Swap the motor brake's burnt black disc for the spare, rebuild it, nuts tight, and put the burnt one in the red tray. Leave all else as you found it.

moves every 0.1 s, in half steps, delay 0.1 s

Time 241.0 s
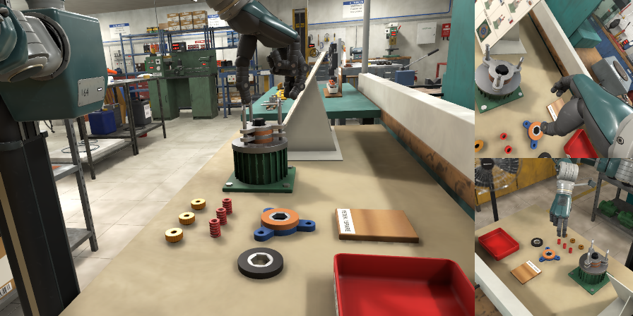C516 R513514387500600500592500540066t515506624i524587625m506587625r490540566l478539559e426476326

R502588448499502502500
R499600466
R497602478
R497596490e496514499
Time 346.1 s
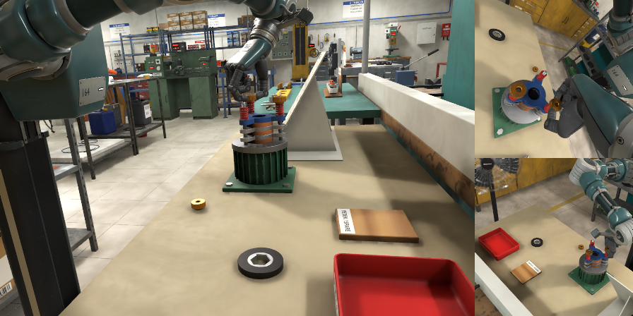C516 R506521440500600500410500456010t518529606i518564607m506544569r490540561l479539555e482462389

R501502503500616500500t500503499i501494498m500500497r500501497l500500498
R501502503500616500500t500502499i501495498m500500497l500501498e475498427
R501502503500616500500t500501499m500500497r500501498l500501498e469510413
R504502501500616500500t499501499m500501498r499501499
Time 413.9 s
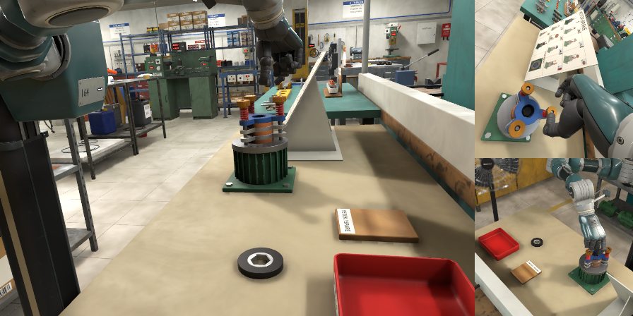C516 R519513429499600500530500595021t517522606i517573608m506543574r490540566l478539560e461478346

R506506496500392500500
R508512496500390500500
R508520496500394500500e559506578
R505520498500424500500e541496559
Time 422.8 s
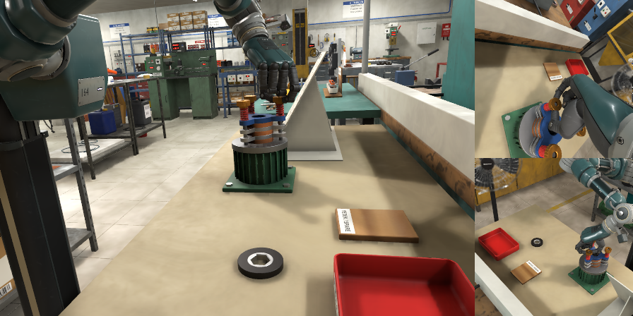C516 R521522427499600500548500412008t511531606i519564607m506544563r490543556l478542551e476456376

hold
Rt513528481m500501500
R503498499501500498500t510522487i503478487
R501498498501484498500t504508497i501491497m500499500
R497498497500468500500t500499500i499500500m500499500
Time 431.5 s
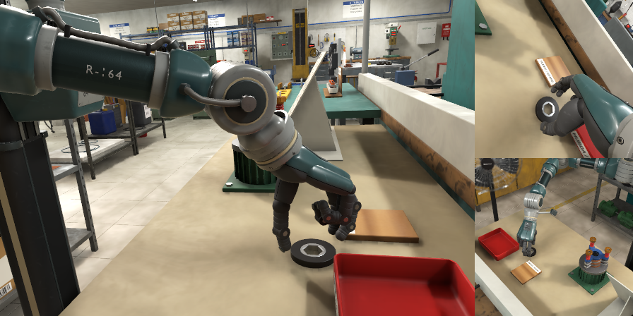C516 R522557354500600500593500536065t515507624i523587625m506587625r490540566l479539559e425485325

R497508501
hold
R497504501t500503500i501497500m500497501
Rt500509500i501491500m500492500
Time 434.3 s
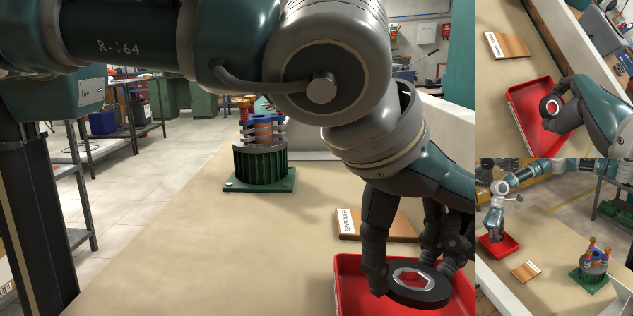C516 R537545318500600500593500538052t515514624i524580626m506582625r490542556l478542551e438485330

hold
hold
R499520504
R497540503
R497552501
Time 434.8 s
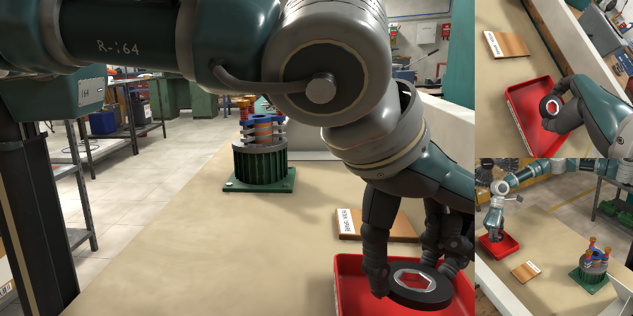C516 R537548318500600500593500538052t515514624i524580626m506582625r490542556l478542551e439486330

R497548501
R499540504
R497528503t500518497i500492499m500490498r500501500
R497514503t500506500i500497500m500497500
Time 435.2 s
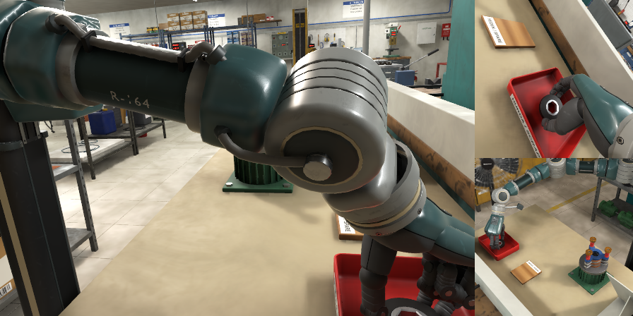C516 R537558318500600500593500538052t515514624i524580626m506582625r490542556l478542551e440490331

R495506502500502500500t500499500i500501500m500501500r500499500
R495504502499502502500i500502500m500502500r500499500
Rt500499500i500503500m500503500
Rt500499500i500503500m500503500
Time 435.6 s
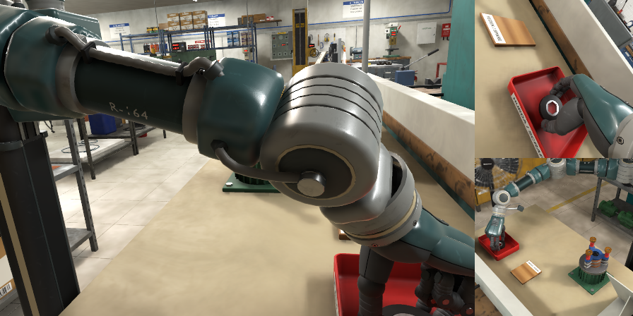C516 R537558318501600500593499537055t515511624i524581625m506583625r490542556l478542551e440490331

Rt500498500i500505500m500504501
Rm500504501
Ri499505500m500504501
R497498503m500505501
R497470503i500502500e503486499
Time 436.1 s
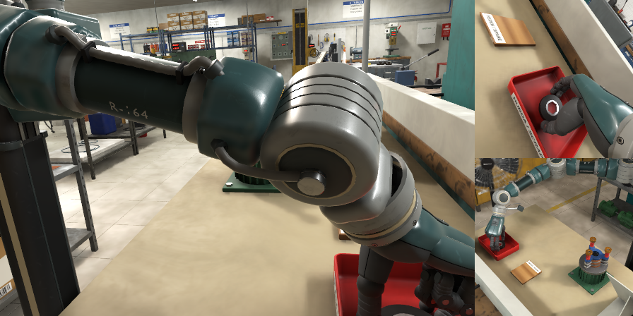C516 R537558318501600500593499537061t515509624i524586625m506584625r490542556l478542551e440490331

R497434503i500500501m500505501e498470495
R494402506t500499500i500498500m500499500r500499502l500499502e485458495
R483394513t500495500i500502500m500501499r500499504l500499503
R460406528t500494500i500505500m500502499l501498506
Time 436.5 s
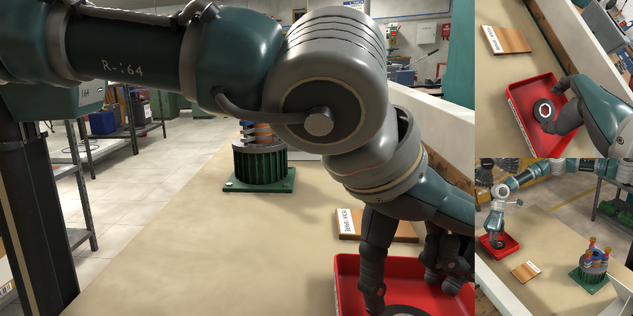C516 R537544318500600500593500537063t515509624i523585626m506589626r490541557l478541552e436483329

R440424543r500499506l501499504
R424440554m500501500l500500503
R418450558r500500504l500500502
R423458555r500500502
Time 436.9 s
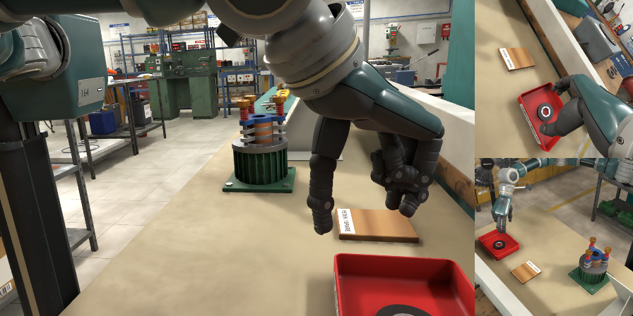C516 R524529327500600499593500537072t515503625i523591626m506591625r490540564l478540557e418481324

R435466547r500500502
R459480532l501500501
R482490515
R494498504
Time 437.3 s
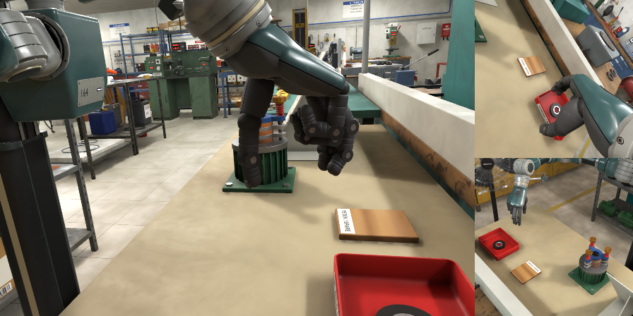C516 R512524334500600499593500537073t515503624i523591626m506591625r490540566l479540559e410483322

Rl500499501
hold
hold
hold
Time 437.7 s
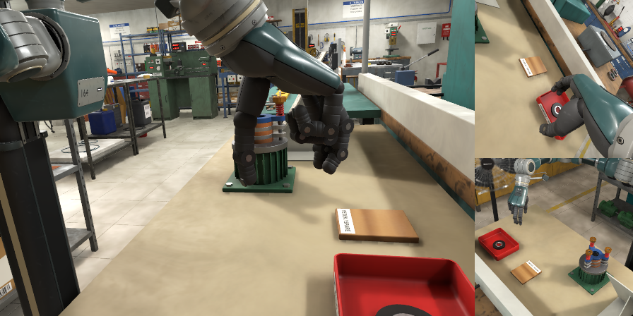C516 R512524334500600500593500537073t515503624i523591626m506591625r490540566l479539560e410483322

hold
hold
R499498504
hold
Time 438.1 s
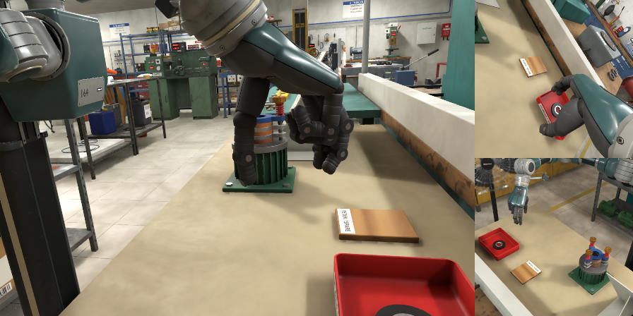C516 R512524334500600500593500537073t515503624i523591626m506591625r490540566l479539560e410483322

hold
hold
hold
hold
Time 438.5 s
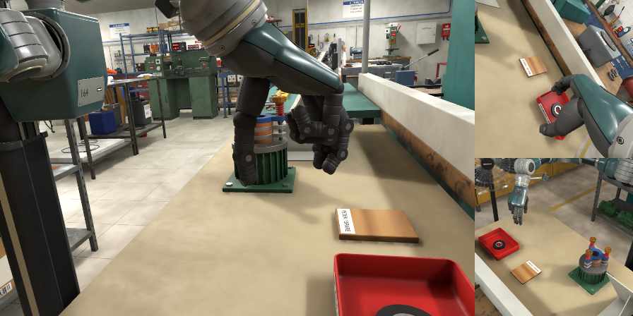C516 R512524334500600500593500537073t515503624i523591626m506591625r490540566l479539560e410483322

done
